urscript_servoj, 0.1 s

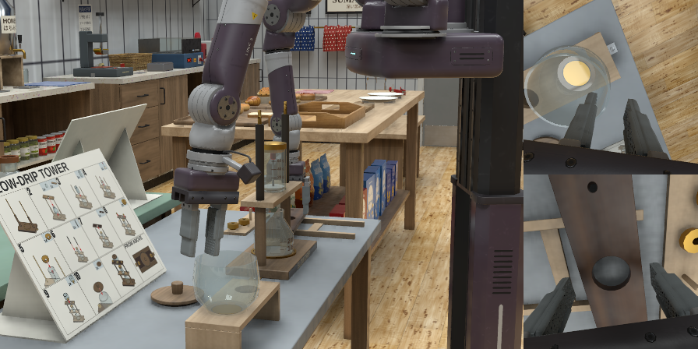R joints 43 79 34 76 1 -9 59, 267 -383 52, 0 0 -100, 98 -22 0, 92. L joints 37 67 21 71 2 13 -92, 437 467 182, 11 8 -99, 79 59 14, 34. Torso joints 908. Base. Camera 354 1727 527, -1 -98 -18, -100 1 -1
servoj([0.7572, 1.3787, 0.5880, 1.3244, 0.0094, -0.1505, 1.0221]) # right
rq_move(5) # right
servoj([0.6411, 1.1742, 0.3637, 1.2321, 0.0295, 0.2345, -1.5975]) # left
rq_move(162) # left
set_torso([0.908])
set_base([0.000, 0.000, 0.0000])

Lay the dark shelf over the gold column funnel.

servoj([0.7549, 1.4179, 0.5771, 1.2886, 0.0104, -0.1430, 1.0230]) # right
set_base([0.000, 0.000, -0.0003])
